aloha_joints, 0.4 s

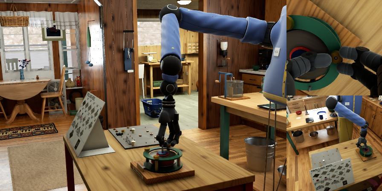R joints 105 11 -126 101 -53 6 -46, 723 49 934, 3 4 -100, -70 -71 -5, 10, tips 0 -16 157, 15 17 161, -15 15 160. Torso joints 806. Base. Camera 1013 1394 1396, -13 -98 -17, -99 14 -3
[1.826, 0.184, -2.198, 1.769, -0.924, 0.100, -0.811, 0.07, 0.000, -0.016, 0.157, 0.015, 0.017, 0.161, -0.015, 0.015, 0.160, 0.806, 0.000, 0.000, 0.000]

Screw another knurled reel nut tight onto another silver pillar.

[1.755, 0.205, -2.090, 1.749, -1.066, 0.049, -0.021, 0.00, 0.000, -0.013, 0.156, 0.015, 0.012, 0.158, -0.015, 0.012, 0.158, 0.805, 0.000, 0.000, 0.000]
